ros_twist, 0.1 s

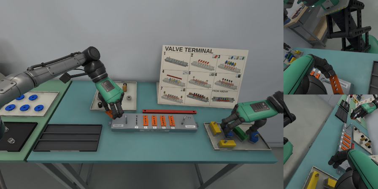R 393 -214 111, 0 -1 -100, 8 100 -1, 68, tips 15 5 124, 24 89 126, 6 89 125, -10 40 66, -21 39 60. L 471 260 110, 0 -1 -100, 67 75 -1, 39, tips 15 -19 124, 24 -72 125, 6 -75 126, -10 -41 57, -22 -41 51. Base. Camera 121 160 535, 73 -3 -68, -1 -100 4

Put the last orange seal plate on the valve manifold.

right_twist: {linear: {x: 0.000, y: 0.000, z: 0.000}, angular: {x: 0.00, y: 0.00, z: 0.00}}
right_gripper: {position: 0.068}
right_thumb: {thumb_x: 0.000, thumb_y: 0.000, thumb_z: 0.000}
right_index: {index_x: 0.000, index_y: 0.000, index_z: 0.000}
right_middle: {middle_x: 0.000, middle_y: 0.000, middle_z: 0.000}
right_ring: {ring_x: 0.000, ring_y: 0.000, ring_z: 0.000}
right_little: {little_x: 0.000, little_y: 0.000, little_z: 0.000}
left_twist: {linear: {x: 0.039, y: -0.247, z: -0.022}, angular: {x: 0.02, y: 0.02, z: -1.58}}
left_gripper: {position: 0.025}
left_thumb: {thumb_x: 0.000, thumb_y: 0.000, thumb_z: 0.000}
left_index: {index_x: 0.000, index_y: 0.000, index_z: 0.000}
left_middle: {middle_x: 0.000, middle_y: 0.000, middle_z: 0.000}
left_ring: {ring_x: 0.000, ring_y: 0.000, ring_z: 0.000}
left_little: {little_x: 0.000, little_y: 0.000, little_z: 0.000}
cmd_vel: {linear: {x: 0.000, y: 0.000}, angular: {z: 0.00}}
